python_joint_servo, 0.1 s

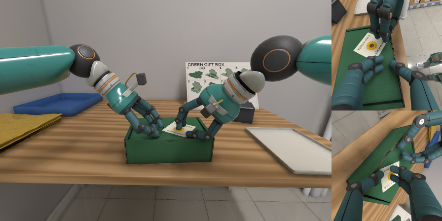R joints 62 49 -54 99 67 -50 2, 555 -56 95, 41 54 -73, 39 62 68, 13, tips 0 -15 145, 12 15 147, -12 15 147. L joints 65 35 -43 71 95 -70 24, 557 27 93, 2 -68 -73, -98 12 -14, 12, tips 0 15 146, 12 -14 146, -12 -14 146. Torso joints 481. Base. Head 0 18. Camera 200 0 261, 95 0 -31, 0 -100 0
right.servo_j([1.088, 0.857, -0.946, 1.724, 1.176, -0.880, 0.030])
right.gripper.move(0.013)
right.move_thumb(0.000, -0.015, 0.145)
right.move_index(0.012, 0.015, 0.147)
right.move_middle(-0.012, 0.015, 0.147)
left.servo_j([1.135, 0.618, -0.755, 1.242, 1.658, -1.220, 0.423])
left.gripper.move(0.012)
left.move_thumb(0.000, 0.015, 0.146)
left.move_index(0.012, -0.014, 0.146)
left.move_middle(-0.012, -0.014, 0.146)
torso.move(0.481)
base.move(0.000, 0.000, 0.000)
head.move(-0.001, 0.315)

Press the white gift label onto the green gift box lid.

right.servo_j([1.096, 0.845, -0.948, 1.710, 1.173, -0.880, 0.029])
right.gripper.move(0.016)
right.move_thumb(0.000, -0.018, 0.146)
left.servo_j([1.135, 0.609, -0.760, 1.225, 1.658, -1.224, 0.416])
left.gripper.move(0.014)
left.move_middle(-0.012, -0.017, 0.149)
